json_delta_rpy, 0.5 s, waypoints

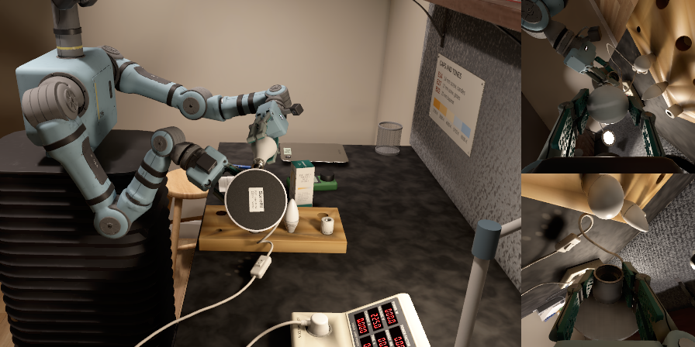R 479 -301 148, 82 -40 -42, 58 57 59, 45. L 507 -133 206, -17 -95 -25, 50 14 -85, 60. Camera 495 -1289 646, 0 91 -40, 100 1 2

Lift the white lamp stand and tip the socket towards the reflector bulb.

{"right": {"position": {"x": 0.1, "y": 24.4, "z": 15.0}, "rotation": {"roll": 33.0, "pitch": -8.4, "yaw": -14.7}, "grip": 0.25}, "left": {"position": {"x": -0.6, "y": 0.3, "z": 0.5}, "rotation": {"roll": -0.1, "pitch": 0.0, "yaw": 0.0}, "grip": 0.47}}
